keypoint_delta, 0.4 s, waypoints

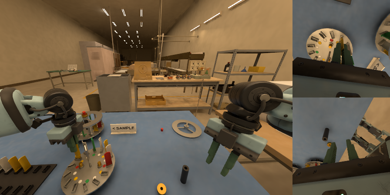R 204 279 195, -24 96 -13, 53 1 -85, 28. L -290 329 299, 0 100 0, -3 0 100, 5. Base. Camera 434, 0 35 94, 100 0 0

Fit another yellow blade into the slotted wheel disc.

L500511500500500495500500505
